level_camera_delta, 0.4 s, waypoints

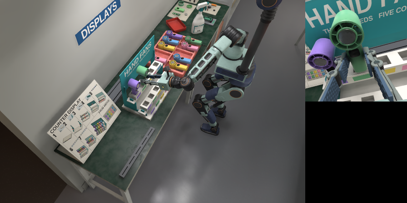R -46 1042 925, -82 35 45, 48 0 88, 34. Base. Camera 1266, 0 81 59, 100 0 0

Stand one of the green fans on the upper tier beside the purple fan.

R487506503501500502490 B500500500
